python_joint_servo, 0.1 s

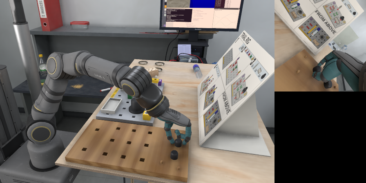R joints -33 22 -61 80 41 53 -34, 573 -76 31, 7 0 -100, 100 0 7, 11, tips 13 23 104, 13 56 105, 5 36 62. Torso joints 509. Base. Camera 576 -590 438, -21 87 -44, 97 23 -1
arm.servo_j([-0.582, 0.385, -1.065, 1.401, 0.711, 0.924, -0.593])
arm.gripper.move(0.011)
arm.move_thumb(0.013, 0.023, 0.104)
arm.move_index(0.013, 0.056, 0.105)
arm.move_middle(0.005, 0.036, 0.062)
torso.move(0.509)
base.move(0.000, 0.000, 0.000)

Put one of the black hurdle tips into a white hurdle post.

arm.gripper.move(0.006)
arm.move_thumb(0.013, 0.025, 0.104)
arm.move_index(0.013, 0.052, 0.105)
arm.move_middle(0.005, 0.036, 0.063)
